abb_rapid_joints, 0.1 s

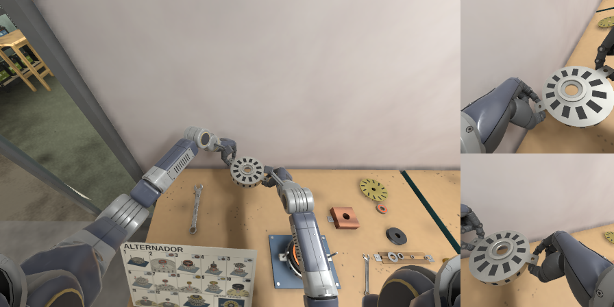R joints 25 -5 -30 105 -7 -53 53, 496 -144 187, 32 44 -84, 81 -58 0, 8, tips 18 30 124, 19 62 126, 6 45 63, -10 43 56, -22 42 51. L joints 12 46 -50 60 48 -57 -6, 596 -2 187, -11 -15 -98, -81 58 0, 9, tips 15 -30 124, 16 -62 126, 7 -45 62, -10 -42 56, -22 -42 51. Torso joints 804. Base. Head 0 50. Camera 112 0 811, 64 0 -77, 0 -100 0
T_ROB_R: MoveAbsJ [24.5,-4.7,-29.7,105.1,-6.7,-53.2,52.7], vmax, fine, tool0;
T_ROB_R: g_MoveTo 8.1;
T_ROB_R: Set_thumb [17.9,30.4,124.1];
T_ROB_R: Set_index [19.3,62.4,125.6];
T_ROB_R: Set_middle [6.4,44.6,62.6];
T_ROB_R: Set_ring [-9.8,43.1,55.7];
T_ROB_R: Set_little [-21.8,42.0,51.0];
T_ROB_L: MoveAbsJ [11.8,45.9,-50.4,60.3,47.6,-57.1,-5.7], vmax, fine, tool0;
T_ROB_L: g_MoveTo 8.9;
T_ROB_L: Set_thumb [15.2,-29.5,124.1];
T_ROB_L: Set_index [16.1,-61.5,126.0];
T_ROB_L: Set_middle [6.6,-45.2,62.1];
T_ROB_L: Set_ring [-9.8,-42.5,55.9];
T_ROB_L: Set_little [-22.2,-41.6,50.6];
Set_torso [804.4];
Set_base [0.0,0.0,0.0];
Set_head [0.1,49.9];

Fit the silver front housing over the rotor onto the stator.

T_ROB_R: MoveAbsJ [23.7,-1.8,-30.3,110.5,-6.1,-61.2,53.6], vmax, fine, tool0;
T_ROB_R: g_MoveTo 0.0;
T_ROB_R: Set_thumb [21.2,55.2,115.1];
T_ROB_R: Set_index [19.8,38.0,115.3];
T_ROB_R: Set_middle [6.4,44.7,62.6];
T_ROB_R: Set_ring [-10.0,42.5,56.0];
T_ROB_R: Set_little [-21.5,42.0,51.0];
T_ROB_L: MoveAbsJ [12.4,48.2,-49.5,64.7,47.2,-62.5,-2.4], vmax, fine, tool0;
T_ROB_L: g_MoveTo 0.0;
T_ROB_L: Set_thumb [23.5,-56.7,113.4];
T_ROB_L: Set_index [19.5,-37.3,116.4];
T_ROB_L: Set_middle [6.5,-44.4,62.8];
T_ROB_L: Set_ring [-9.9,-42.6,55.8];
T_ROB_L: Set_little [-21.6,-41.7,51.3];
Set_base [-0.2,-0.1,0.0];
